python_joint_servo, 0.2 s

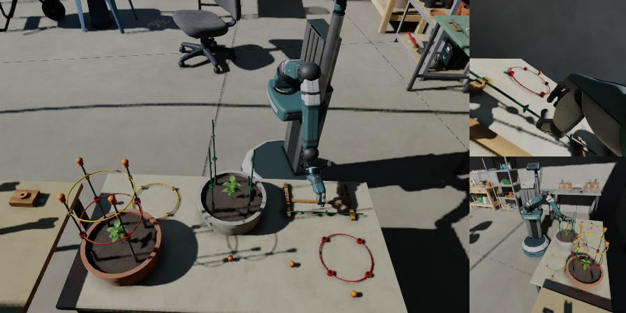R joints -86 54 98 -33 11, 89 687 700, -9 42 -90, 22 89 40, 8, tips 17 30 107, 18 64 108, 6 43 74. Torso joints 485. Base. Camera 664 1487 1911, -15 -69 -71, -98 20 2
arm.servo_j([-1.498, 0.949, 1.703, -0.579, 0.194])
arm.gripper.move(0.008)
arm.move_thumb(0.017, 0.030, 0.107)
arm.move_index(0.018, 0.064, 0.108)
arm.move_middle(0.006, 0.043, 0.074)
torso.move(0.485)
base.move(0.000, 0.000, 0.000)

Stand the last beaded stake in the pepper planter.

arm.servo_j([-1.502, 1.022, 1.635, -0.583, 0.192])
arm.move_middle(0.006, 0.043, 0.075)
